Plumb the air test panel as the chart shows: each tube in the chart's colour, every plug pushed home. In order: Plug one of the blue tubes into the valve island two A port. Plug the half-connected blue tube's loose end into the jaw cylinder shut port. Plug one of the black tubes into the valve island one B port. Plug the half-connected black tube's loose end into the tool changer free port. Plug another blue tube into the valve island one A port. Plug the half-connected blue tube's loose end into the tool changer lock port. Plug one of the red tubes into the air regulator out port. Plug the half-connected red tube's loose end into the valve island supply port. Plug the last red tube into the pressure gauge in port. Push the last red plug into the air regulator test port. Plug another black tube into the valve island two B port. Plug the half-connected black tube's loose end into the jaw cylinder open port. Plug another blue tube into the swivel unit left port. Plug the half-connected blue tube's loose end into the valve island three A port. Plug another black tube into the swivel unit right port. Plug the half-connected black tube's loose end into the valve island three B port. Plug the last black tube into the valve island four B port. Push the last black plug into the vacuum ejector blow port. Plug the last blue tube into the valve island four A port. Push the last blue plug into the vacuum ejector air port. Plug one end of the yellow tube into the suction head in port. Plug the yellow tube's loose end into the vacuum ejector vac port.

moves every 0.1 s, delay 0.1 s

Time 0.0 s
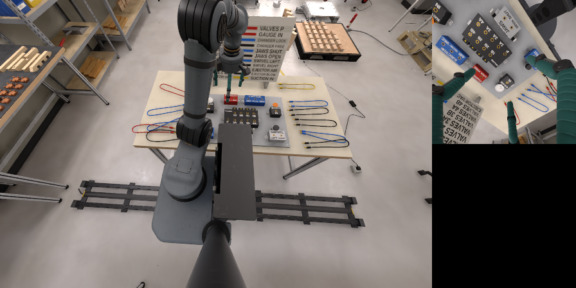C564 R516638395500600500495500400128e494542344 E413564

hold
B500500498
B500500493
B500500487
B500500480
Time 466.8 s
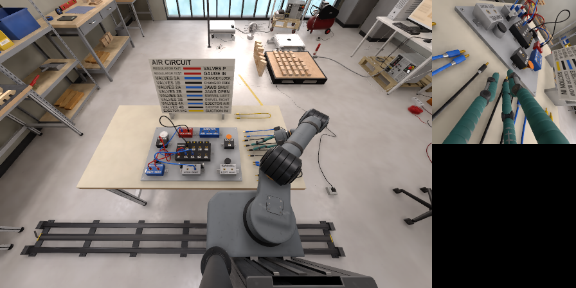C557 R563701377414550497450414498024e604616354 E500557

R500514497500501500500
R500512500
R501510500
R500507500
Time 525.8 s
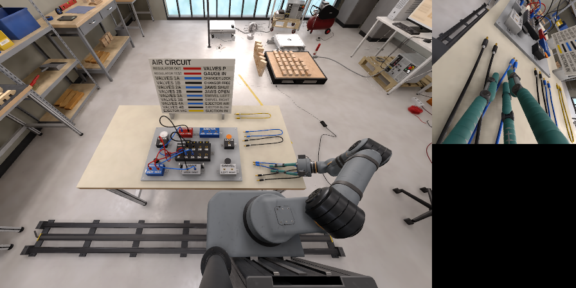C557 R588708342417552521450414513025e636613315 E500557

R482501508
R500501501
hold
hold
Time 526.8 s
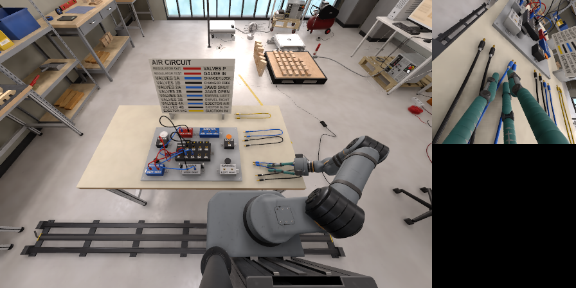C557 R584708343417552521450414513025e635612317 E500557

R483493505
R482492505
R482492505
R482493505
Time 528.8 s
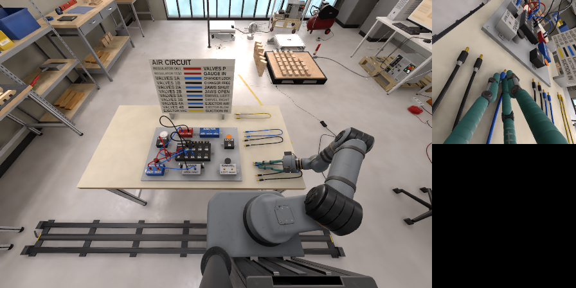C557 R570708348417551521450414513018e627611325 E500557

hold
hold
hold
hold
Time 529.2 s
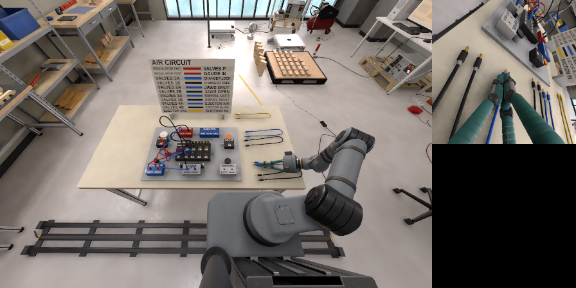C557 R571708348417551522450414512002e627611325 E500557

R498501499499499500500
R498497499
R498489500
R499481500
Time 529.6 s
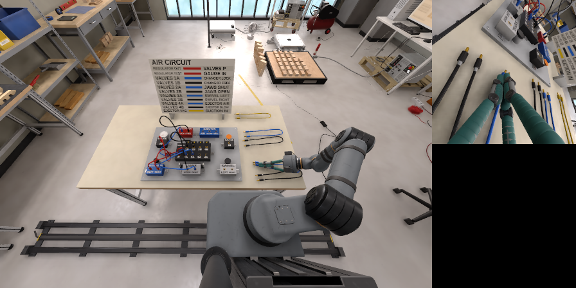C557 R570707347417552521450414513002e627609325 E500557

R500476500
R500477500
R500482500
R500488500
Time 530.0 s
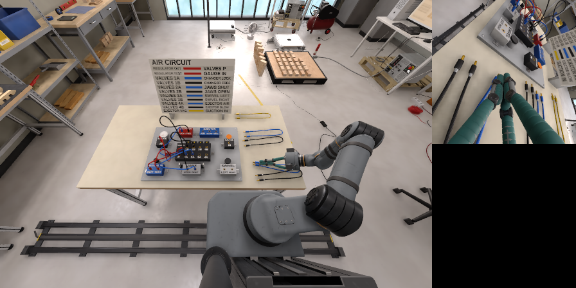C557 R570698347417552521449415513002e626601325 E500557

hold
R500499500500500500500
R500500500
hold
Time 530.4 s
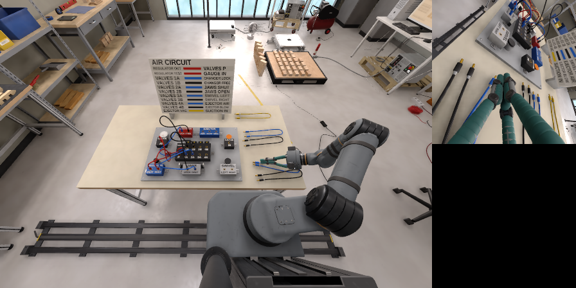C557 R570695347417552521450415513002e626598324 E500557

hold
R503500500
R506500500500500500522
R511500500
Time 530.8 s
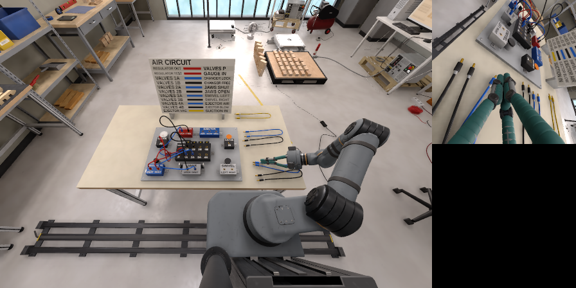C557 R571695347417552521450415513002e627598324 E500557

R516501500
R521501499
R524501499
R525500499
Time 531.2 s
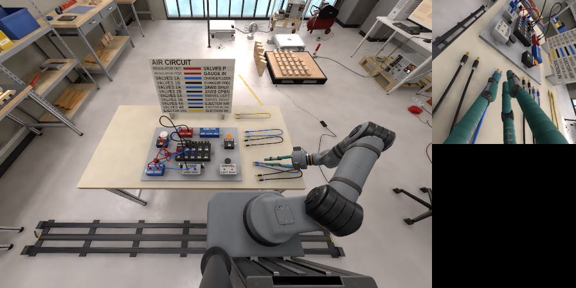C557 R580695347417552521450415513024e631600320 E500557

R524500499
R524501499
R524501500
R522500500
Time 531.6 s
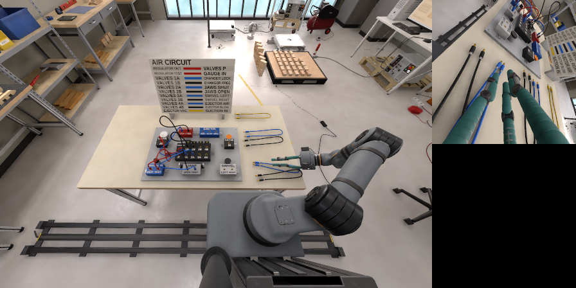C557 R589695347417552521450415513024e635601317 E500557

R518500500
R512501500
R507501500
R503500500
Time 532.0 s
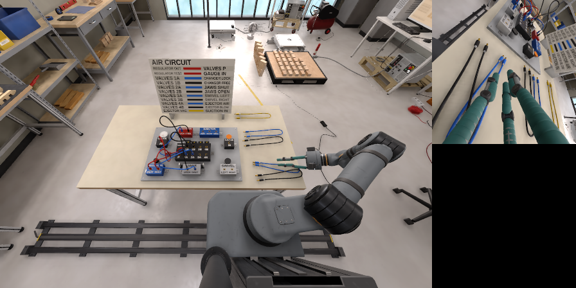C557 R597695347417552521450415513024e638604314 E500557

hold
hold
R498502499
R496504497
R493508494
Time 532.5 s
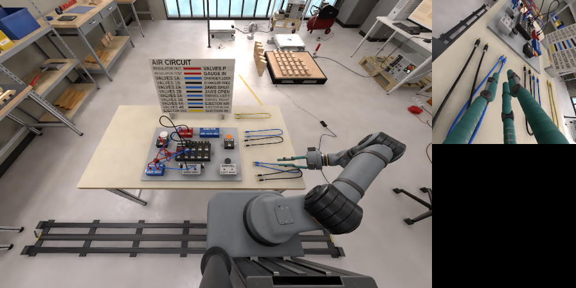C557 R597695346417552521450415513024e638604314 E500557

R490510492500499500500
R489512491
R490513492500499500500
R493514494
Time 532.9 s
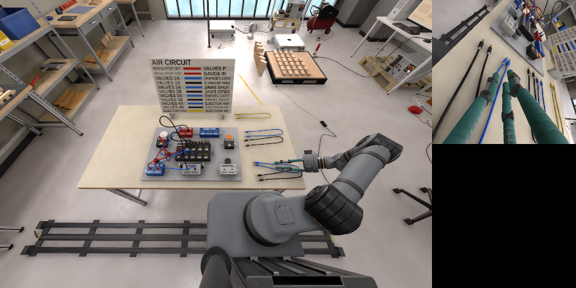C557 R593700343417552520449415512024e638606314 E500557

R495515496
R497514498
R498511500
R495507502
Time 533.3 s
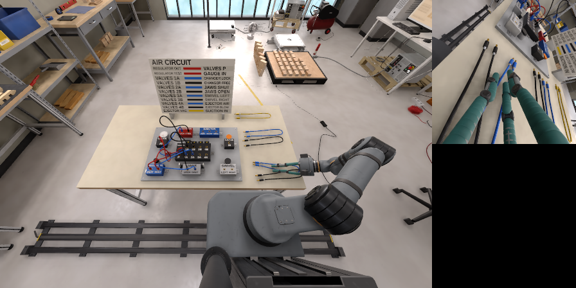C557 R590706341417552519450414512024e638612315 E500557

R491504504e493504502
R487502505e491501504
R485501505500500500500e493499509
R482501507
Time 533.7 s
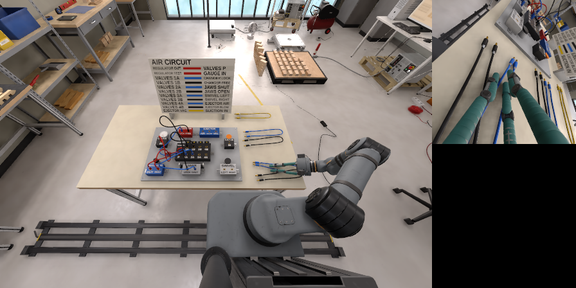C557 R587708343417552520449415512024e636613316 E500557

R483501507
R482501505
R499500500
hold
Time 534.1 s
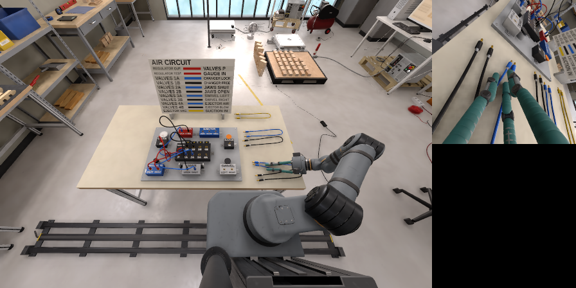C557 R582708345417552519449415512024e634613319 E500557

hold
hold
hold
hold
